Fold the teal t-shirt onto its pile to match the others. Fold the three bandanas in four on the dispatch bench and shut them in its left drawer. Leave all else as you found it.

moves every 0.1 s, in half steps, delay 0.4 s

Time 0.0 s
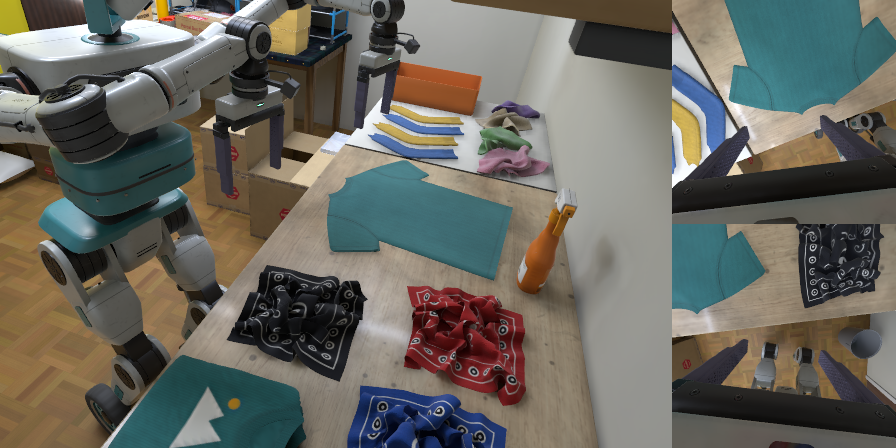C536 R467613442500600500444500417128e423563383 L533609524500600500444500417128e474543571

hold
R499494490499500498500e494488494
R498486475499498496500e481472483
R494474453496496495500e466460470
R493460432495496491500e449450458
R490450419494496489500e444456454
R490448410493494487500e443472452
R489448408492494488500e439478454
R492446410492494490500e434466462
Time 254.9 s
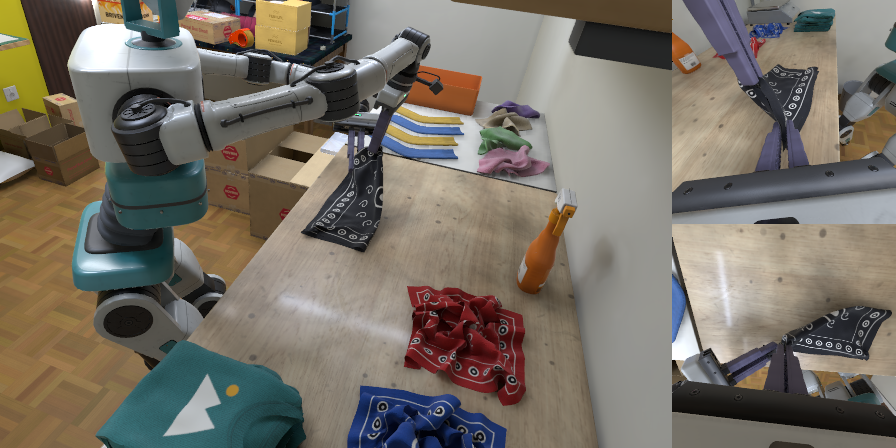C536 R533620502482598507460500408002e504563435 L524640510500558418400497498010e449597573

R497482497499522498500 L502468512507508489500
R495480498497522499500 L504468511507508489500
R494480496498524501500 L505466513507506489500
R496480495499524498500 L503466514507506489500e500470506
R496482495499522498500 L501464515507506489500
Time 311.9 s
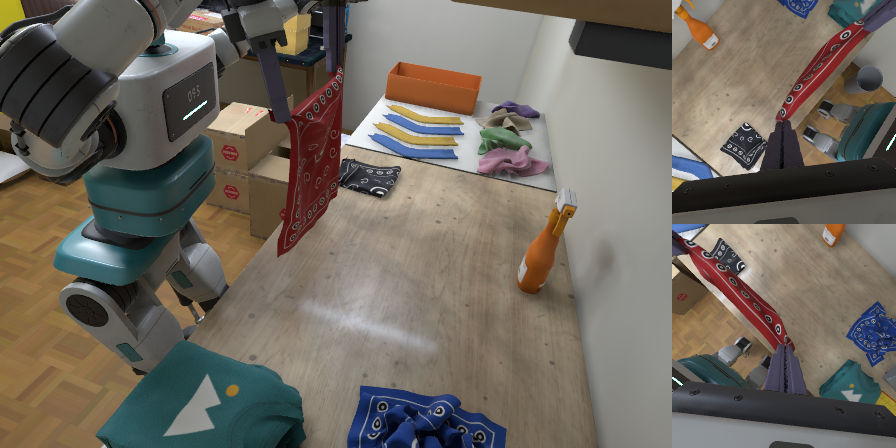C536 R483567415523597511531504405002e440537346 L503564474509597476413496451002e483541551

R484496514501500502500 L483496512
R490498508 L490498508501500502500
hold
hold
hold
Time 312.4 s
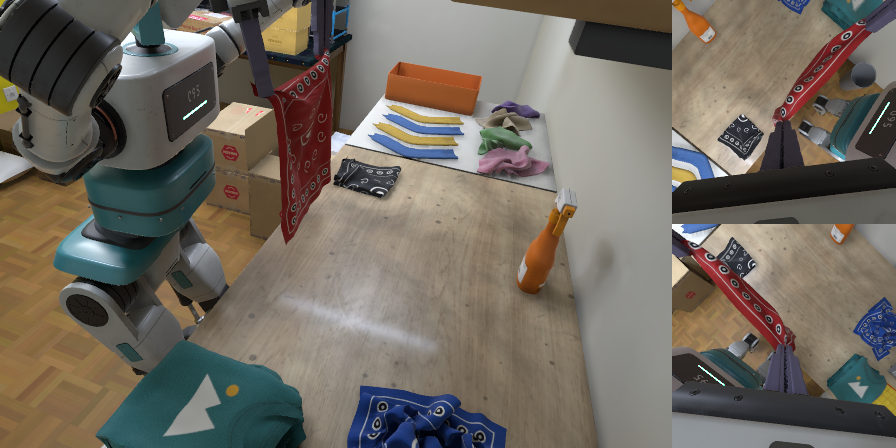C536 R476561422520597512531505405002e440531351 L496559480506597477413494451002e479538555

hold
hold
hold
hold
hold
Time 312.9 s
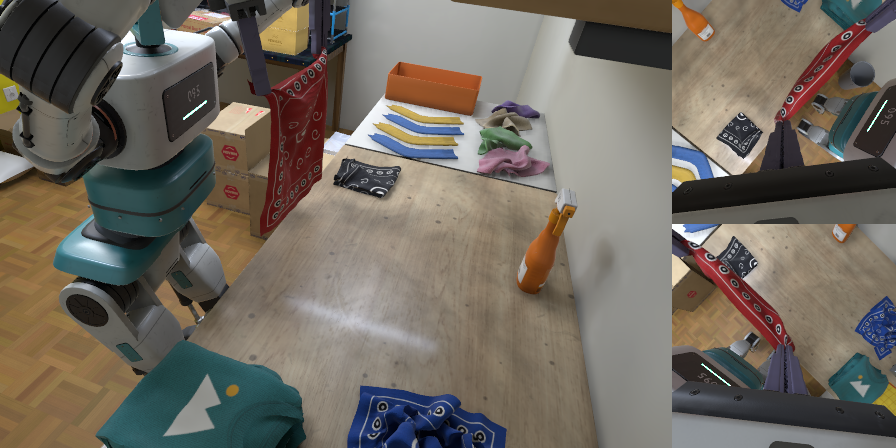C536 R475561422519597512531506405002e440531352 L496559481506597477413494451002e478538556

hold
hold
hold
hold
hold
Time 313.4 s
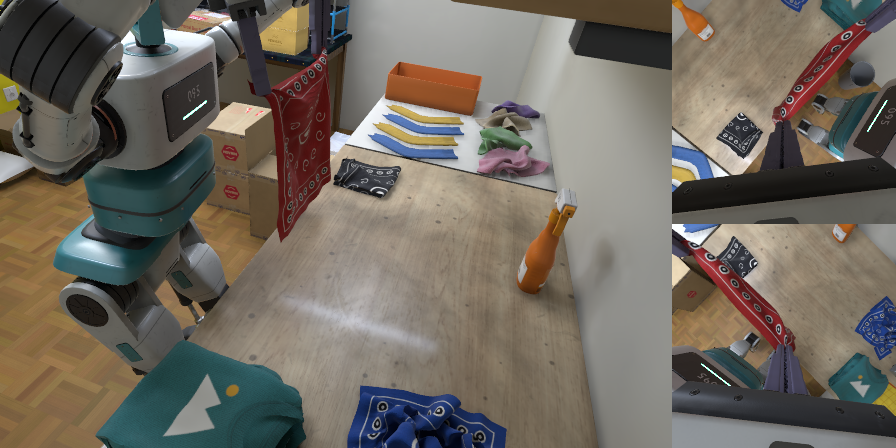C536 R475561422519597512531506405002e440531352 L496559481506597477413494451002e478538556

hold
hold
hold
hold
hold
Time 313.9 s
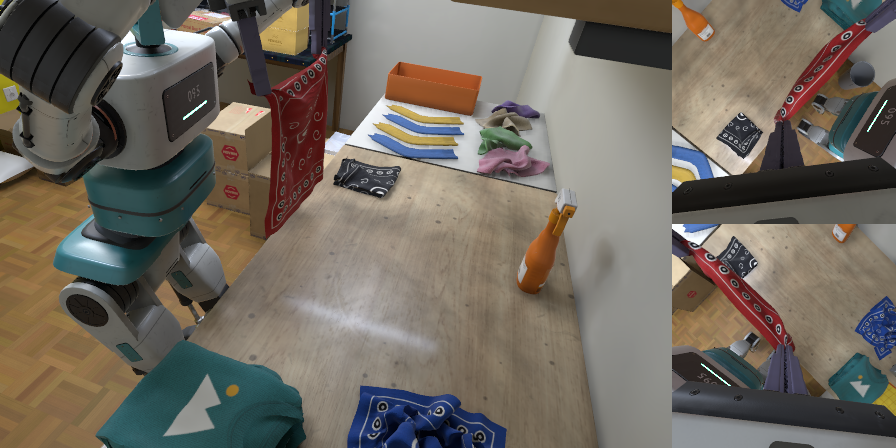C536 R475561422519597512531506405002e440531352 L496559481506597477413494451002e478538556

hold
hold
hold
hold
hold
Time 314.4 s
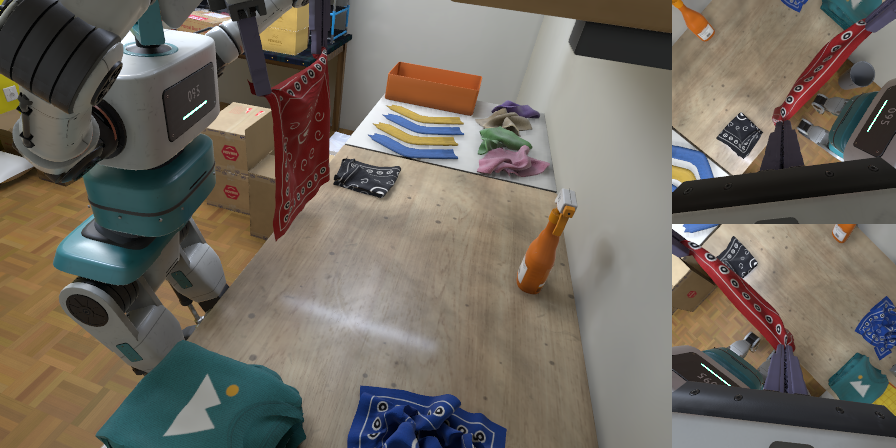C536 R475561422519597512531506405002e440531352 L496559481506597477413494451002e478538556

hold
hold
hold
hold
hold
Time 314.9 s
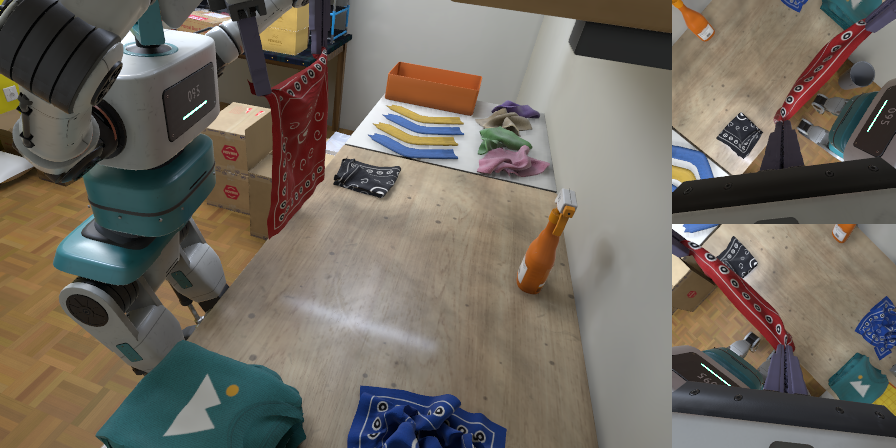C536 R475561422519597512531506405002e440531352 L496559481506597477413494451002e478538556

hold
hold
hold
hold
hold
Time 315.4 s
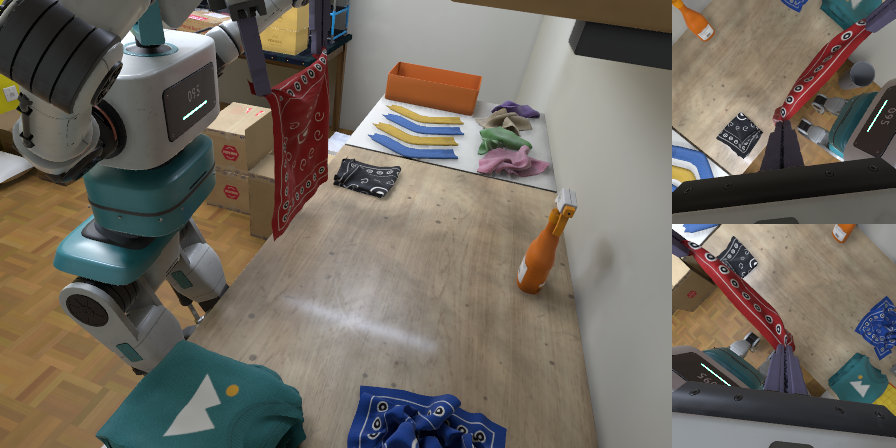C536 R475561422519597512531506405002e440531352 L496559481506597477413494451002e478538556

hold
hold
hold
hold
hold
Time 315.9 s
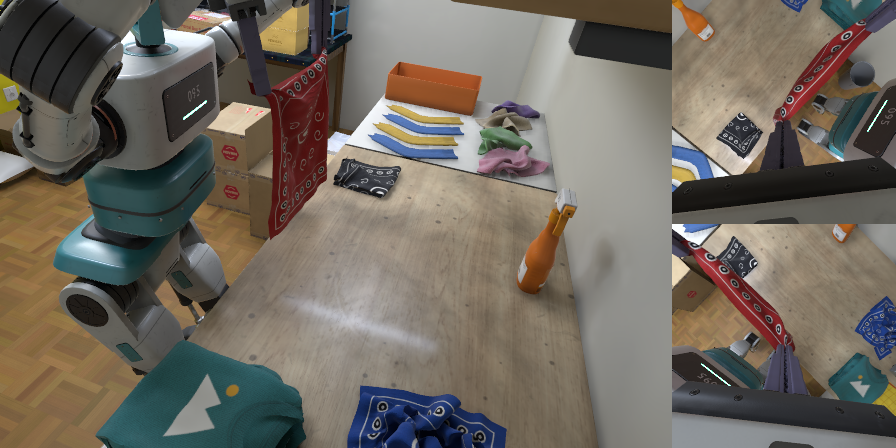C536 R475561422519597512531506405002e440531352 L496559481506597477413494451002e478538556

hold
hold
hold
hold
hold
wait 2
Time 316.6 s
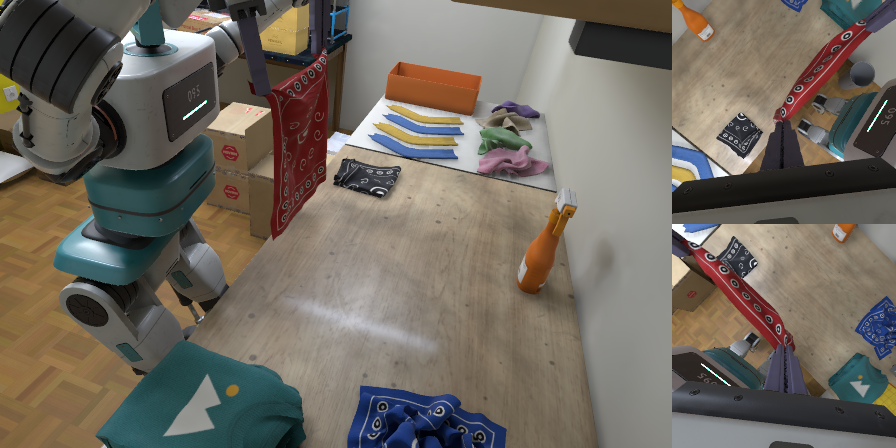C536 R475561422519597512531506405002e440531352 L496559481506597477413494451002e478538556

R498508501 L498508501
R494516502 L494516502
R491524503 L492524503
R488530502502498499500 L491532505
R492536501 L491540505
R497542499 L494544502
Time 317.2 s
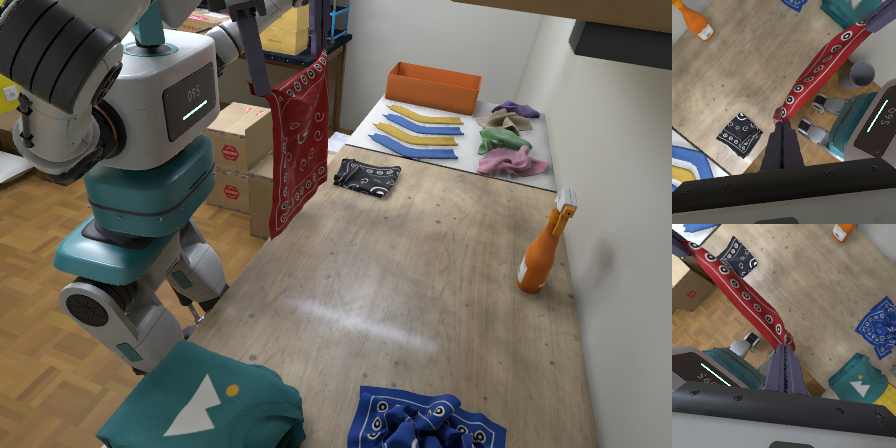C536 R475562422519597512531506405002e440532351 L495560481506597477413494451002e478539557

R509546495499500498500e497516486 L504548501499500498500
R521548493498500494500 L518550496499500496500e500520517
R534548488497500492500 L532548489498500494500
R543546485497500492500 L543548485497500492500
R549544483497500491500 L549548483497500491500
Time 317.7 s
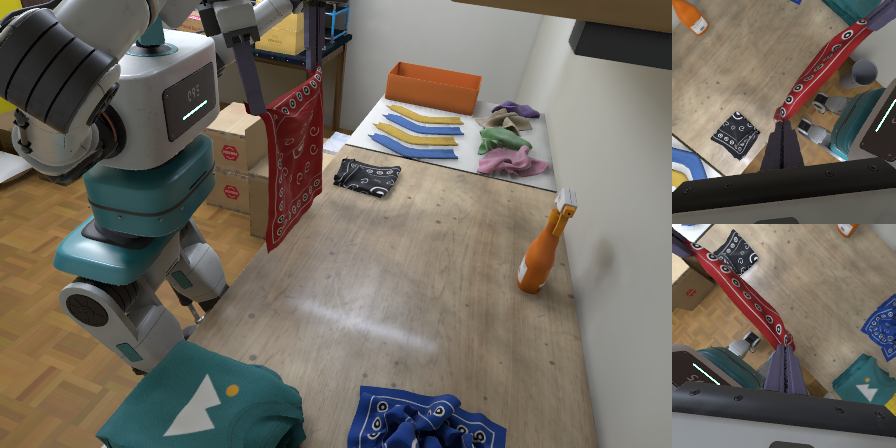C536 R473570423520597513532506405002e440535348 L494569482506597477413494451002e479543560

R549544483497500491500 L549546483496500489500
R549544483496500489500 L549544483496500489500
R547544482496500489500 L549544483496500489500
R549544483496500489500 L549544483496500489500
R549544483496500489500e501520491 L549544483496500489500e508518504
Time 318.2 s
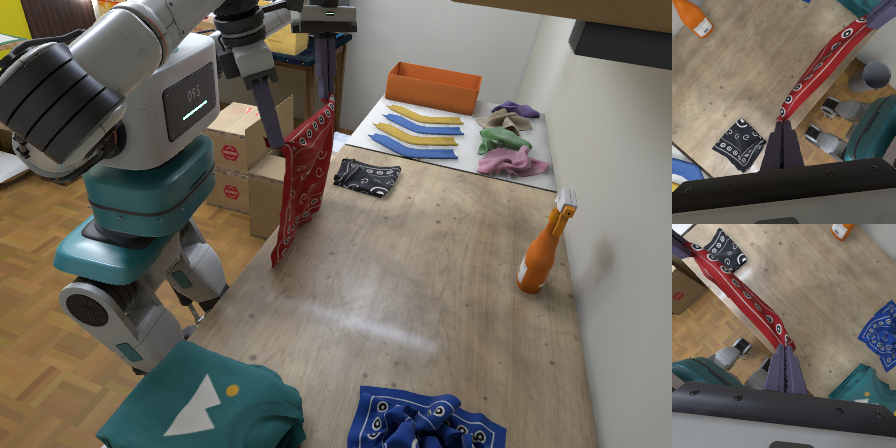C536 R483583419526596511532502405002e441541345 L503583479511596475413498451002e481549563

R549544483496500489500 L549544483496500489500e506516500
R547542483496500489500 L549542483496500489500
R547542483496500489500 L549544483495500487500
R549544483498500488500 L552544484495500487500
R549544483497500486500 L550544485495500487500
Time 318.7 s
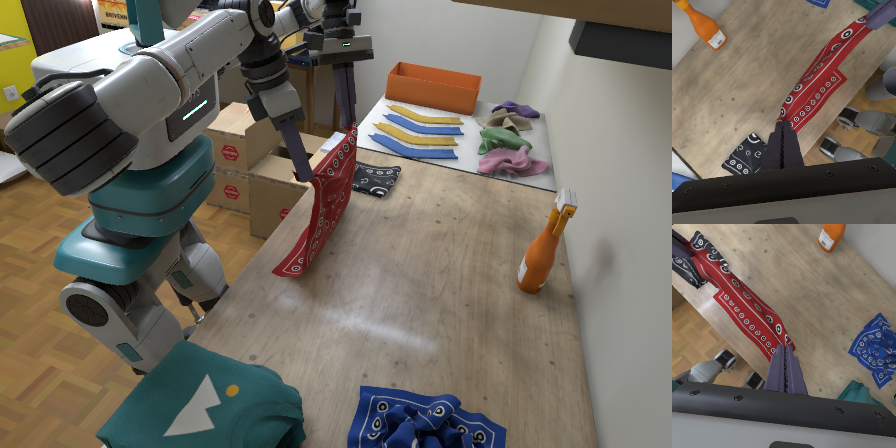C536 R496596415535593507532495405002e444548342 L516595474521594472413505451002e484555562

R549544483495500487500 L549544483495500487500
R547542483495500487500 L549544483495500487500
R547542483495500487500 L549544483495500487500
R547542482495500487500 L549544483495500487500e509522495
R547542483495500487500 L547544483495500487500e508518493
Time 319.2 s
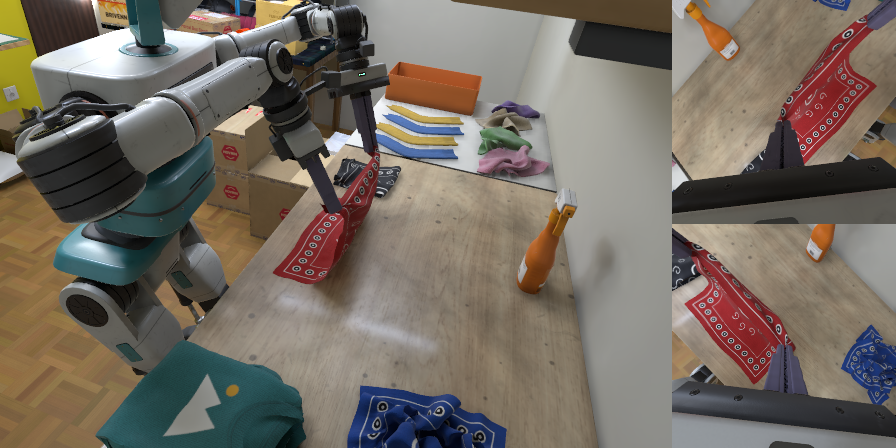C536 R509608410545589505531489406002e446555340 L530607469531590468414512451002e487561561

R543540485496500489500e510516503 L543538485496500489500
R538534487497500491500 L538534489496500489500
R532528489497500491500 L533528491497500491500
R526524491497500492500 L526524491497500492500
R519518493498500494500 L521518493498500494500
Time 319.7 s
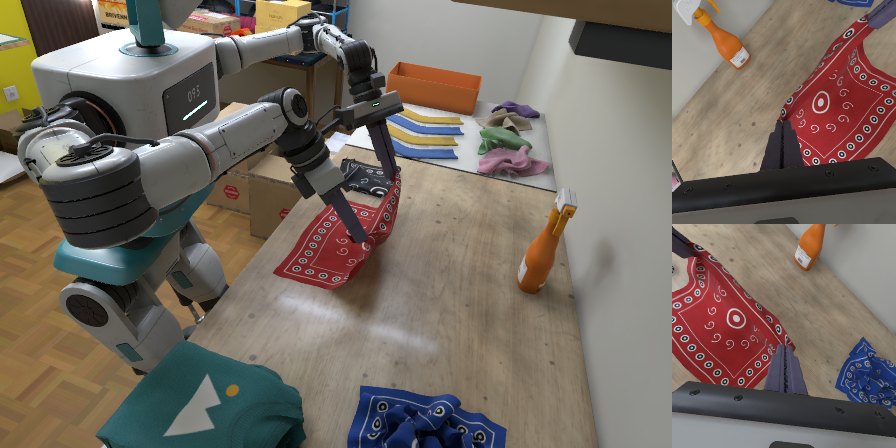C536 R523620406555583501530481406002e448562340 L543619465541584465416520450002e489567559

R513512495 L515512495
R508506497499500498500 L508506497499500498500
hold
hold
R498500501
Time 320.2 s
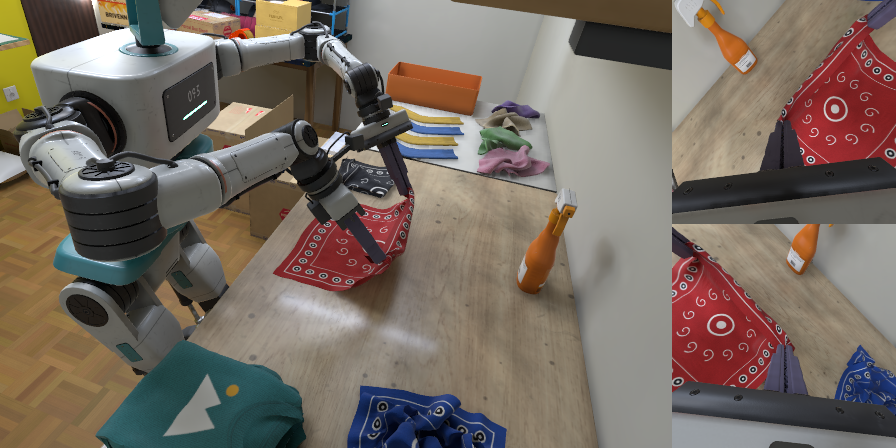C536 R531627403561579499528477407002e450565340 L551627462547580462417525450002e491572557

hold
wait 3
R496496501 L497496503
R491490505501500502500 L492490507501500502500
R485482512500498506500 L487482511502500506500
R481478513499496509500 L484478514503500509500
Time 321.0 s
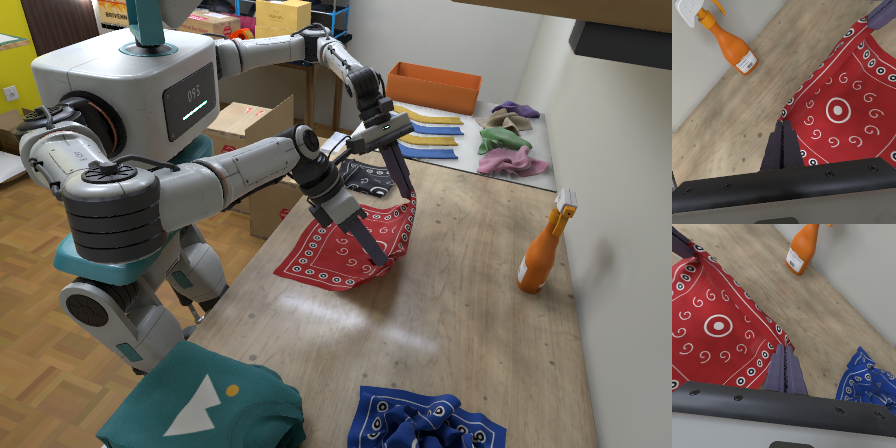C536 R532628402562579499528477407002e450566340 L552628461548579462417526450002e492573557

R474478517501494510500 L478478516505502509500
R469480519502494512500 L473482520506502511500
R462486520503496514500 L467488522505500513500
R459494523503498516500 L463494521505500515500
R457504522506500517500 L460504520506500517500
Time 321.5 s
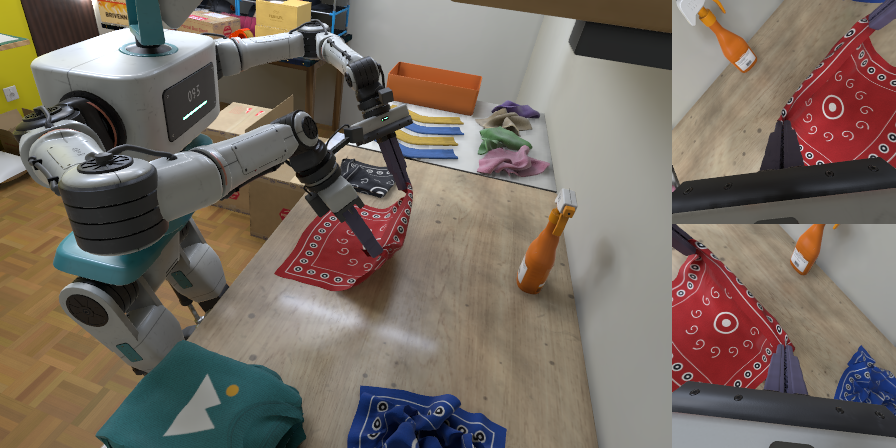C536 R527623406557582501532479408002e450563341 L549623464543582463416522451002e490570559

R455512522506500517500 L459514521506500517500
R454520520505500515500 L460520520505500515500e493494509
R456524520505500513500 L460526518507500513500
R460528518504500511500 L461530516504500511500
R461532516503500509500 L464534517503500509500
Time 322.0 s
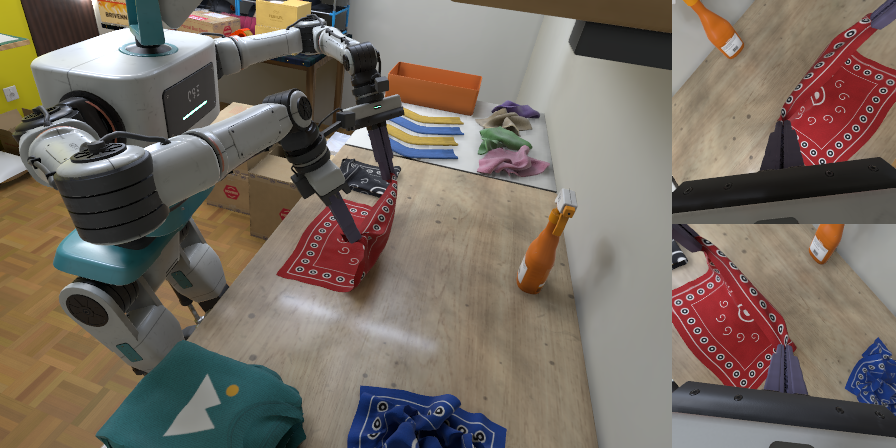C536 R517622411546588505536487408002e450561341 L540622470533589467414514451002e489569561

R463536515503500509500e503506501 L465534516503500509500
R465536514503500509500 L467536514503500509500
R467536514503500509500 L469538513503500509500
R469540513503500508500 L470540511503500508500
R472540510502500506500 L472540510502500506500
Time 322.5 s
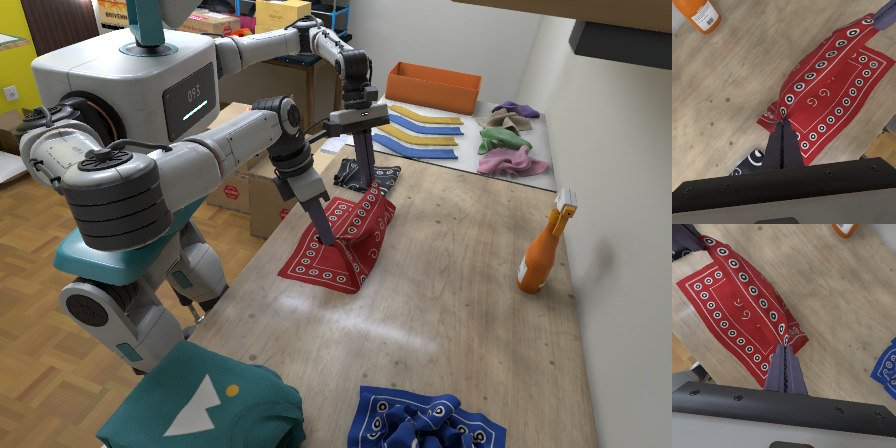C536 R506630416537593509537494407002e451563341 L529630474523593470413506452002e486569564

R474540509 L475538509501500504500
R479536507501500504500 L482534509501500504500
R483532506 L485530505
R489524504 L489522504
R491516503501498502500 L491516503
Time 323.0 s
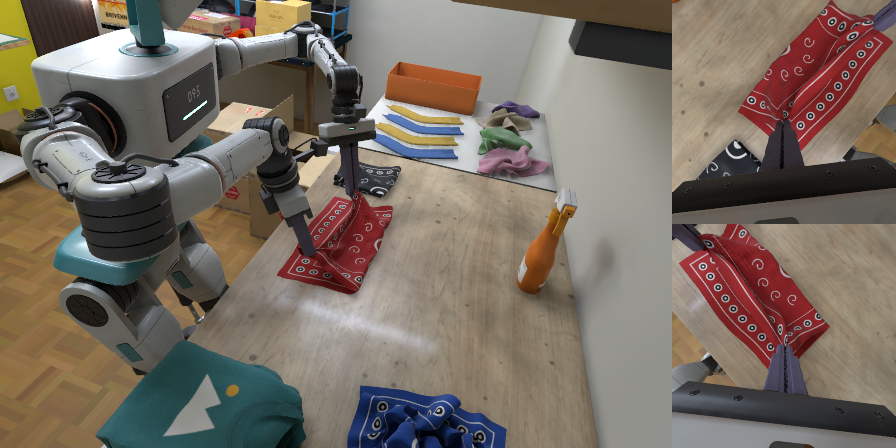C536 R497640419530595511537499407002e452566341 L521641478517595472412501452002e485573567

L496508501
R500502500 L500502500501500502500
hold
hold
R498496501501500502500 L498496501501500502500
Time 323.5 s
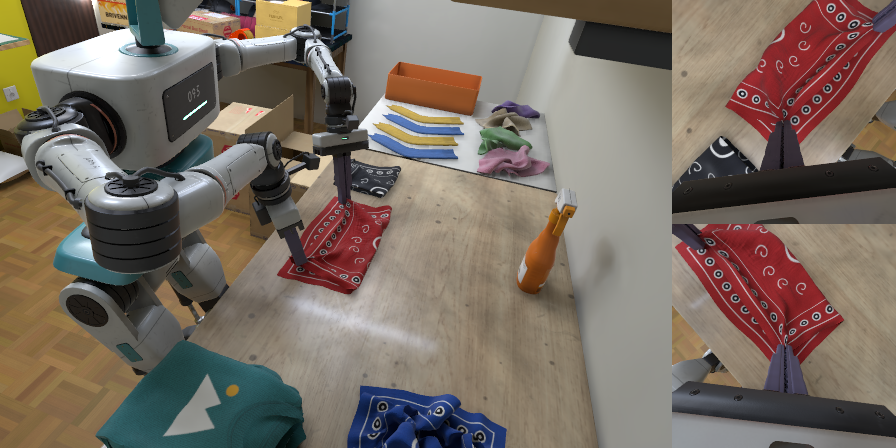C536 R494647421528595512537500407002e453570342 L517647479515595473412500452002e484576568

R496494501502500506500 L496494501502502506500
R494490500503502508500 L495490504503502508500
R492488501503500509500 L491486505504500511500
R487488505504500511500 L485488505506500511500e506482492
R483492506503500514500 L481494507506502511500e504490494
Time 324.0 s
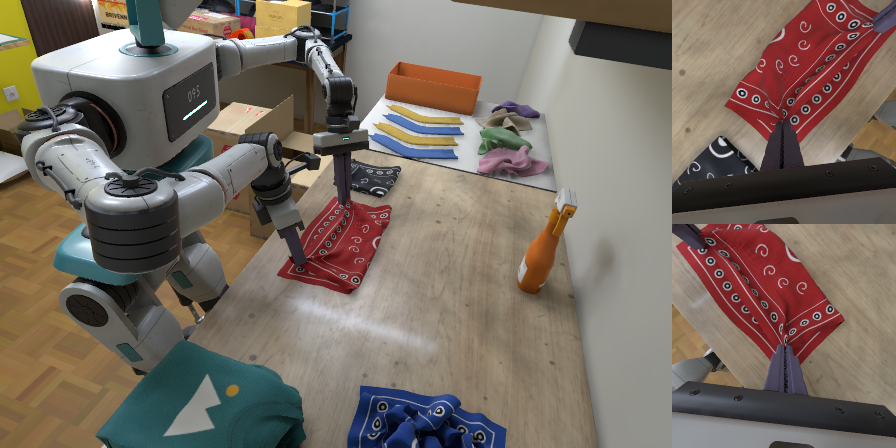C536 R493647421527595512537501407002e453570342 L517647479513595473412499452002e484576568

R479502507502500512500 L478504510504500511500e500498500
R479512507503500508500 L476514510503500509500
R485520505 L483518506
R494518502501500502500 L492516503
L498510501
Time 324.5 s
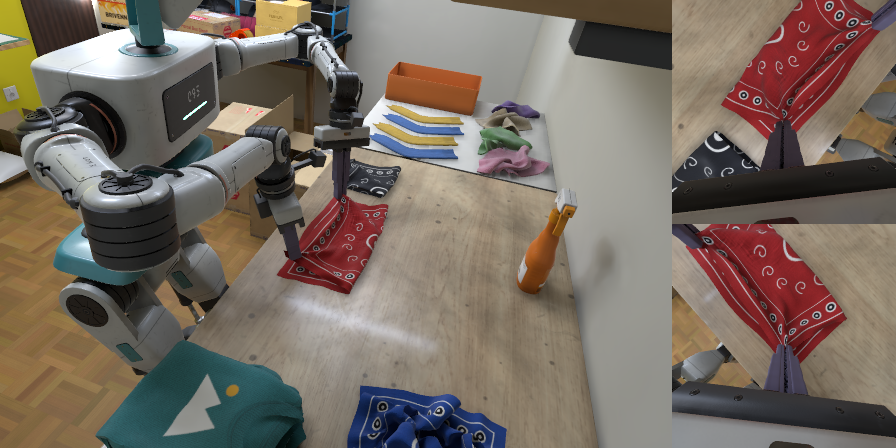C536 R490644422517597515536508407002e453569342 L513645481503597477412492453002e485574566

R500504500
hold
hold
R499498496500500500538 L501500502498500501538
R498496494 L501500504
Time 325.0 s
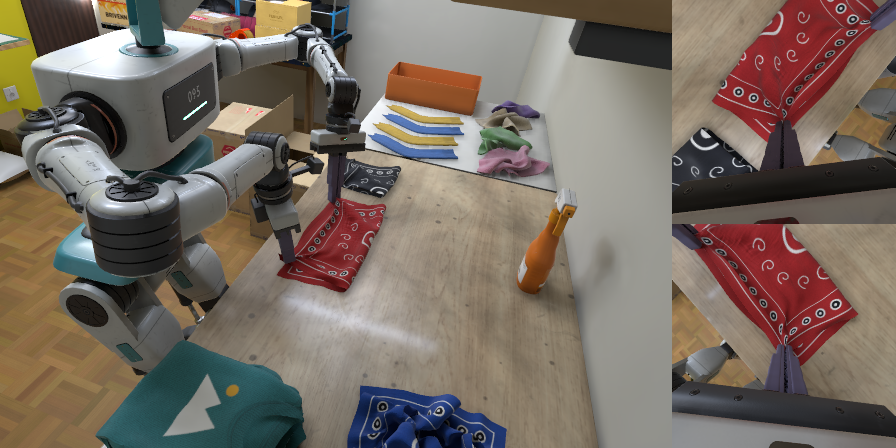C536 R488648423515598516536510407002e453571342 L510648481501598478412491453002e485575567

R498496494 L502498506500498500500
R499498496502498499500
L501498502
R500500500500500500500
R500500500
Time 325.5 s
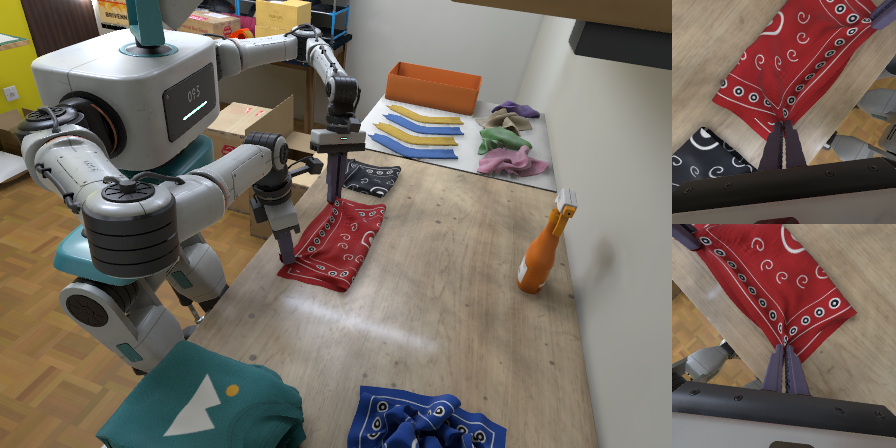C536 R487647422515598516536510407016e453571341 L511648482501597478412490453017e484575567

hold
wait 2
R497484499 L501484502
R497466497e493476498 L499466504498500501500
R504454499498504501500 L497454503496502499500
R515450499496512501500 L496450501492506496500
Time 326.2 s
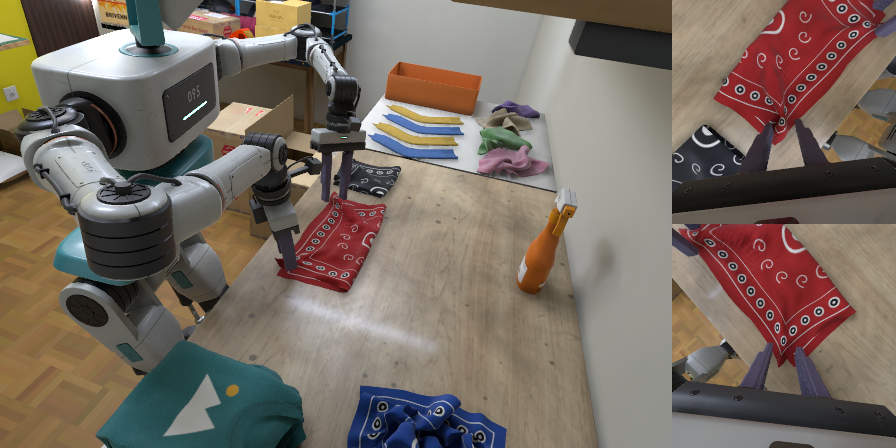C536 R487647422515598516537510408040e452571340 L511647482501598478413490452040e484575568

R529456503496520499500 L497456497488510491500
R539464508495524498500 L497462491485512486500
R544470510493528498500 L496466489480512484500
R546470509494528500500 L496468489480512484500
R546470509493528498500 L496470489480514486500
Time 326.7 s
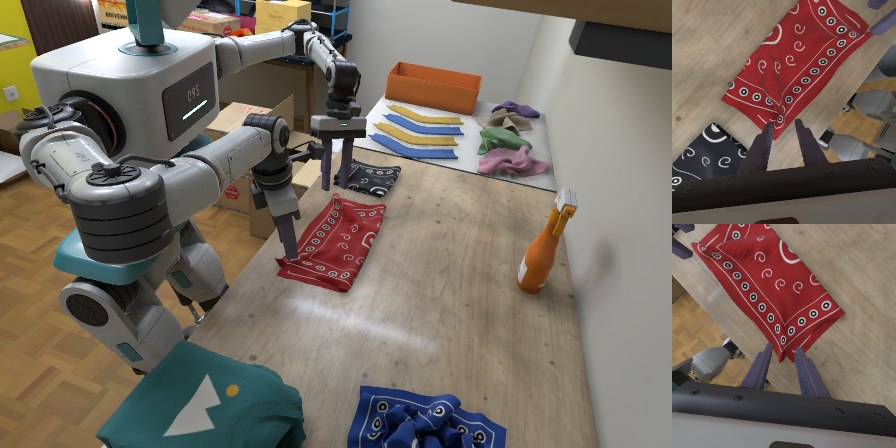C536 R489637421516598514531508405040e453564342 L510637483503596473411490455040e481572571

R542472506493526498500 L495470487482514485500
R534478505495522498500 L497474491485510488500
R525484504497514499500 L497482492489506493500
R513492502497508499500 L499492496494504496500
L499498498497502499500
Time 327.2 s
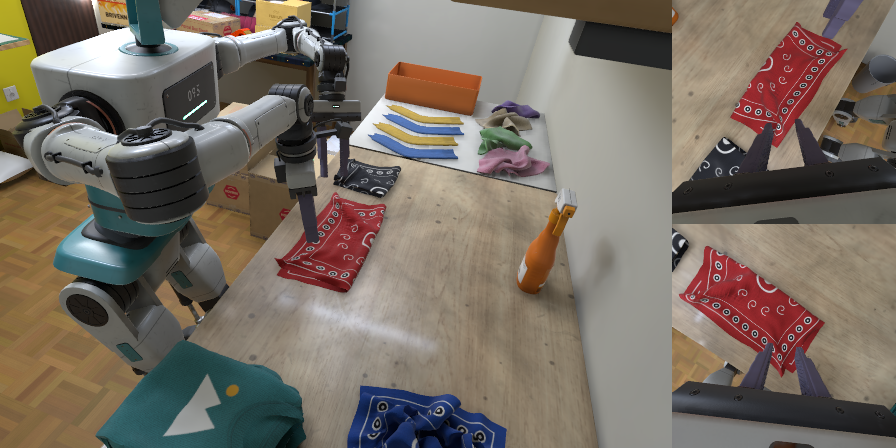C536 R500629423519598504508503400040e459559351 L509629480511590458406496466040e474574578

hold
hold
B500500501
B500500510
B500500526
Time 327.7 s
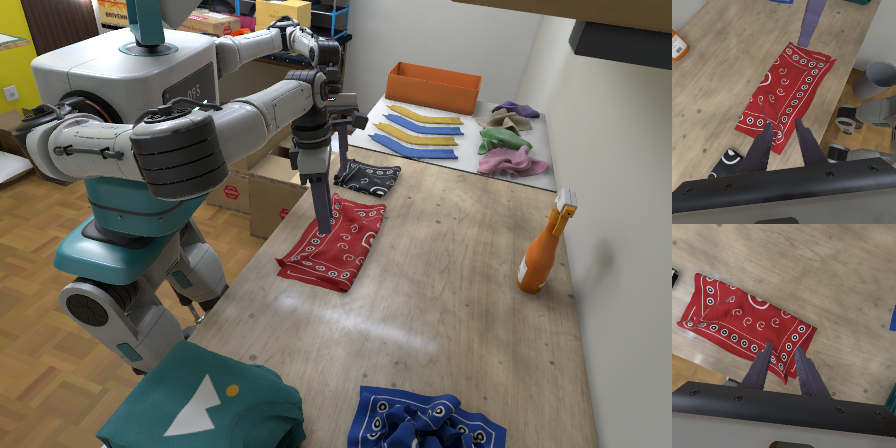C536 R505626424520598499496500400040e462556356 L509625478514585449404500472040e469575581

R501500502 L499500503 B500500543
R501500504 L499500504 B500500555
B500500562
B500500563
B500500557
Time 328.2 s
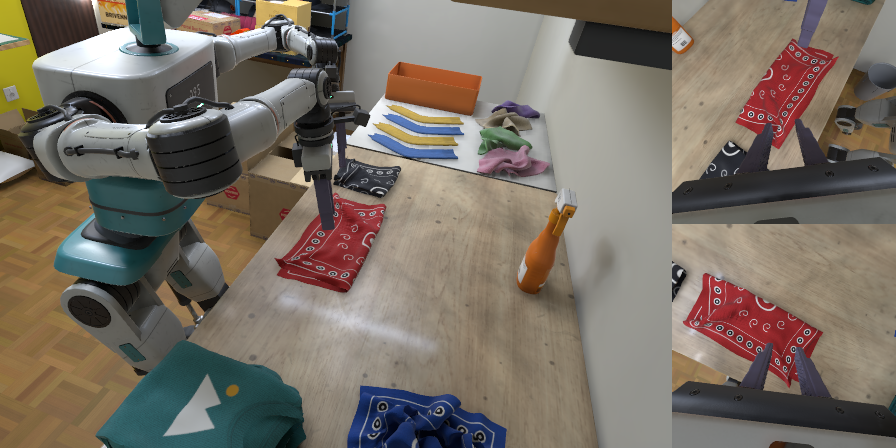C536 R508626432520598500503500400040e470556361 L507625486518585451406499465040e461575586

B500500544
B500500528
L501500497 B500500511
R499500498
L501500497
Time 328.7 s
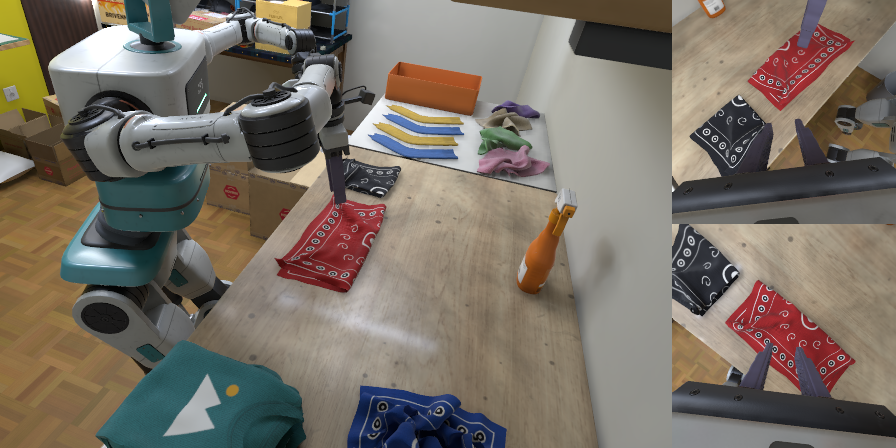C536 R511626454519598504523500403040e487556375 L500625507527585455415499447040e436575595

hold
R500500500
hold
hold
R506502504501504502500 L506502500497504499536
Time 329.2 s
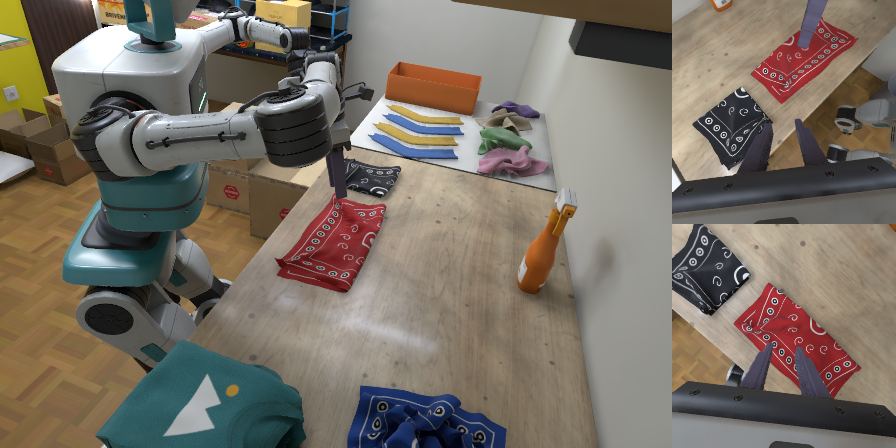C536 R512626458519598505526500404040e491556380 L498625510529585456417499444040e430575596

R515504512500510506500 L515504499493508498500
R526508519500516511500 L523508500489512500500
R532510525500520513500 L530510500487516498500
R535512528500524513500 L533510497484518497500
R540512530500526513500 L535510498483520495500
R540512530501526515500 L538510499483522495500
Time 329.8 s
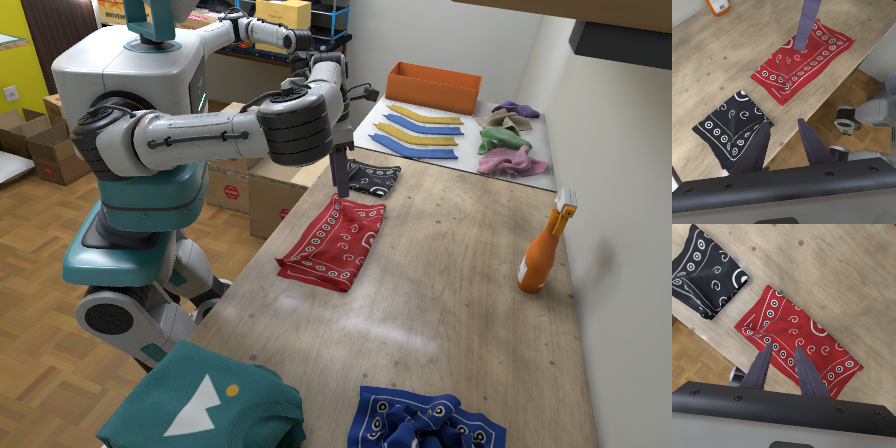C536 R514626459516599504522501402040e492557381 L500625510527583452415498448061e430575596

R540512530501526515500 L538512499483520495500
R540512530501526515500 L537512498482520496500
R539512533501524515500 L536510500482520496500
R538516531500524513500 L536510500483520495500
R536524530500524513500 L534512499484520497500
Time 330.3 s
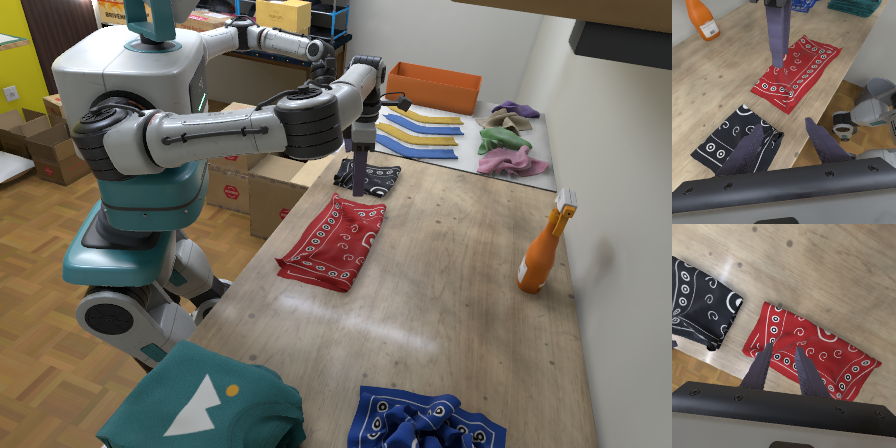C536 R524629467503600502498502400040e496561394 L510628510519574436406494465076e434580595

R532540525501518510500 L532510499486520496500
R526552520503510508500 L530508500486518496500
R520548514502506506500 L525506500489514498500e534512475
R512534511 L517506500493510498500
R506518504
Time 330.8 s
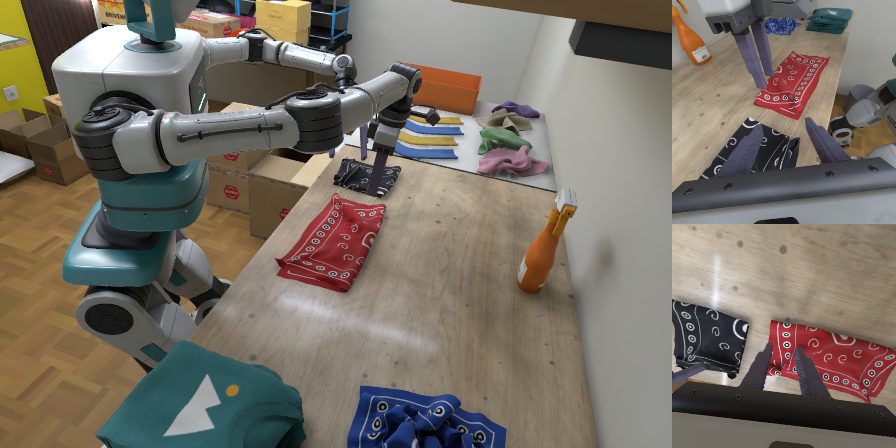C536 R534635476490599503476500403040e497567411 L520631509507562422401492485076e444587590

R503506501500500500500
L500500500
hold
R500502500
R498510501
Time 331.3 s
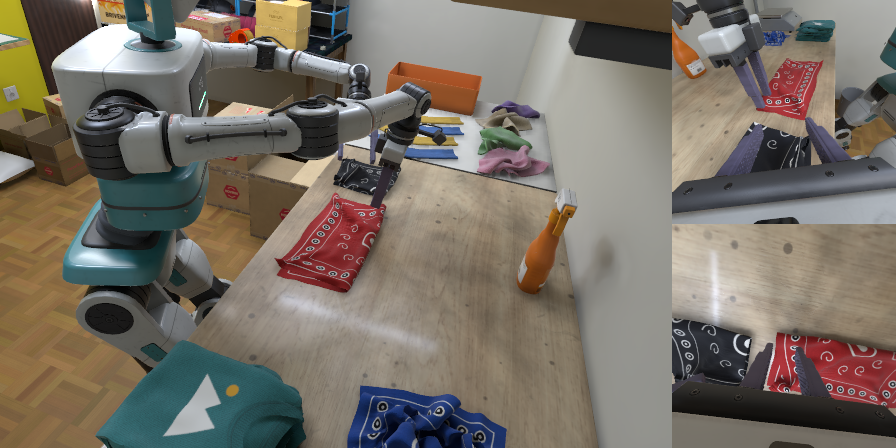C536 R537644478486599504472500404040e496574420 L524633510500556417400493496076e452590584

R496520501
R495526504
R495524504
R496514501
hold
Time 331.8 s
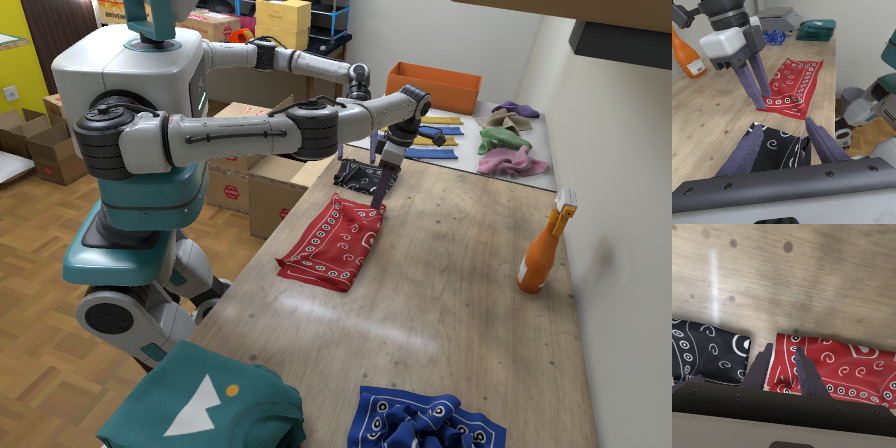C536 R537646479485599504472500404040e496575421 L524633510500556417400494495076e452590585

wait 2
R500502500
R500506500
R500508500
R500508500
R500508500
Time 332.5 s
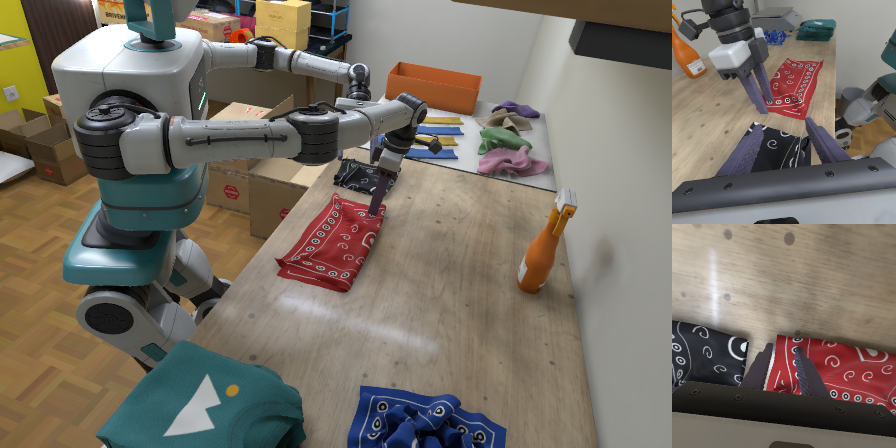C536 R536650479485599504472500404040e496577420 L524633510500556417400494495076e452590585

R500510500
hold
R500510500502500499500
hold
hold
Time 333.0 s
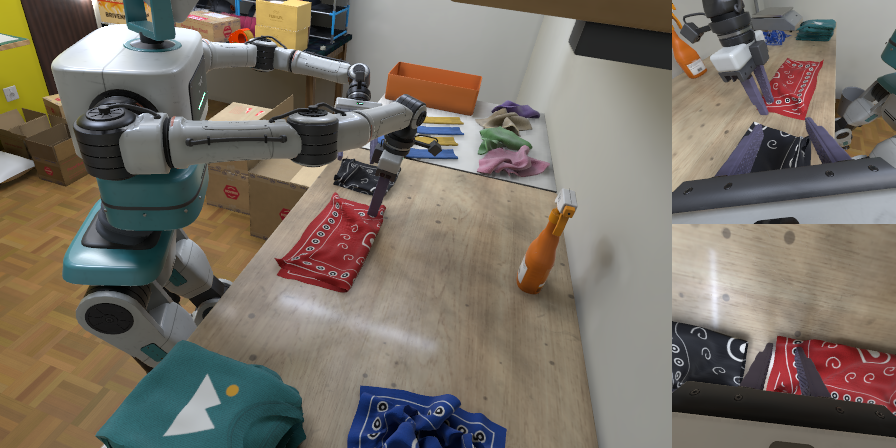C536 R536651479486599504472500404040e496578420 L524633510500556417400494495076e452590585

hold
R500510500500500500491
R500508500
hold
hold
R500508500503500501491
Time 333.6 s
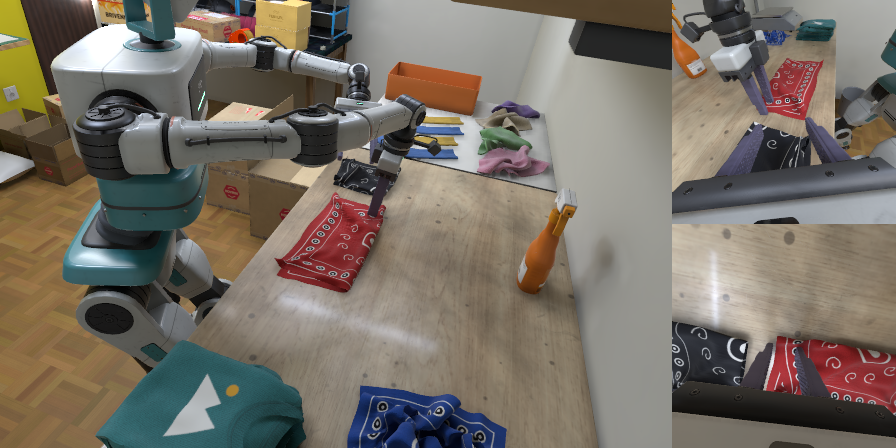C536 R536651479486599504472500404040e496578420 L524633510500556417400494495076e452590585

hold
R501508502500500500491
R501510502500500500500
R499510503500500500493
hold
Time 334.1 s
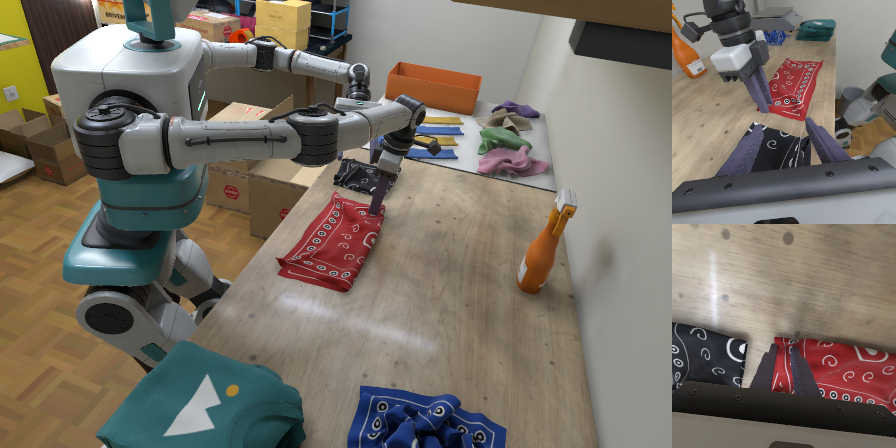C536 R536651479486599504472500404024e496578420 L524633510500556417400494495076e452590585

R499508503503498501497
hold
R499510498501500502497
hold
hold
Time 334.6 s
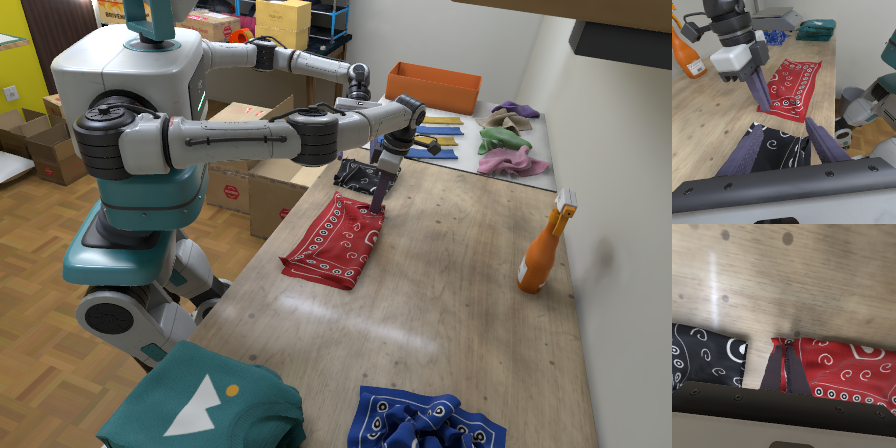C536 R537651479487599504471500404008e496578420 L524633510500556417400494495076e452590585

R497512499
hold
hold
hold
hold
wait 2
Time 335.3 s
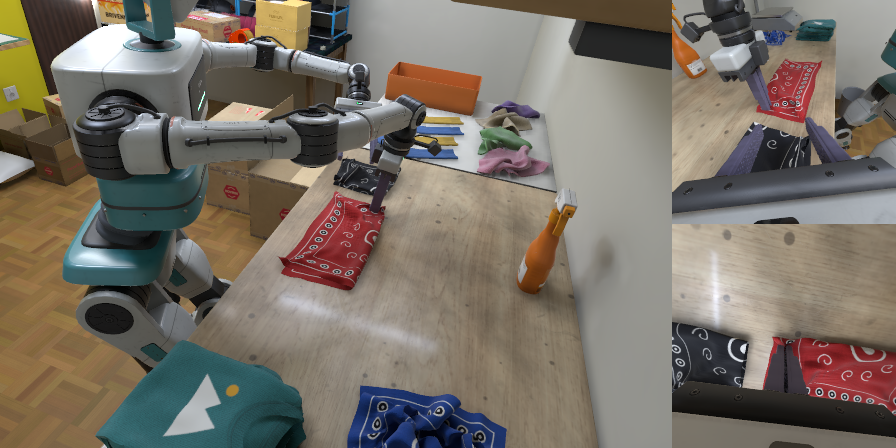C536 R537651479486599505471501404002e496578420 L524633510500556417400494495076e452590585

R500494500
R499488498499498503500
R500490500
R500496500
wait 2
R503492501500500500540
R504484501500500500540
R505478502500500500540
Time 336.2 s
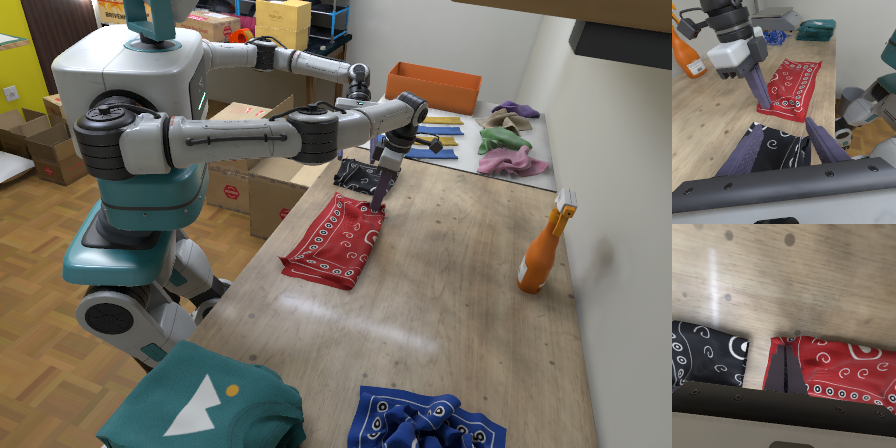C536 R537649479485599504472500404002e496577421 L524633510500556417400494495076e452590585

R505478502499502498540
R513484502499502498534
R520492502499502496500
R522500501499504496500
R519502500499502496500
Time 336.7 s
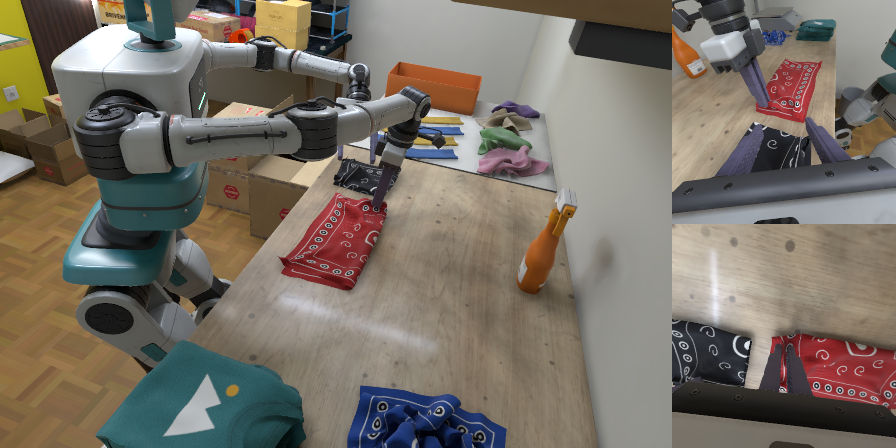C536 R538645479485599504472500404020e496576422 L524633510500556417400494495076e452590585

R512502498
hold
hold
hold
hold
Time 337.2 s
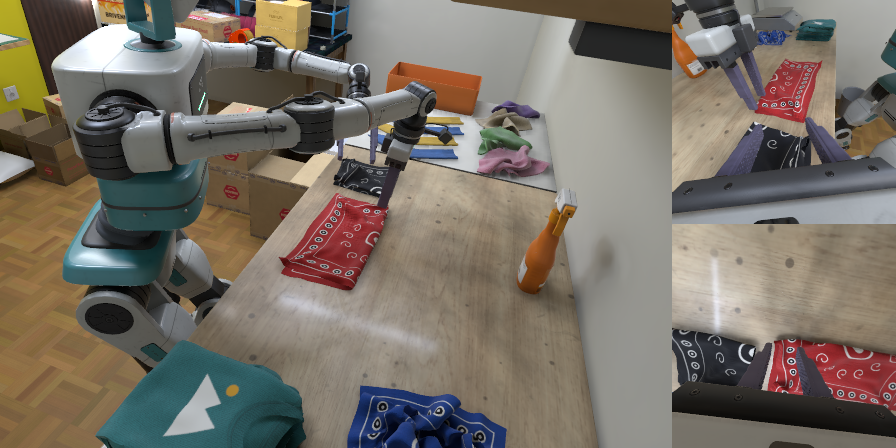C536 R542644479488599503470500405044e495575426 L524633510500556417400494495076e452590585

hold
R503512501
R503524503
R504528505
R503524503502502499500
R501516502
hold
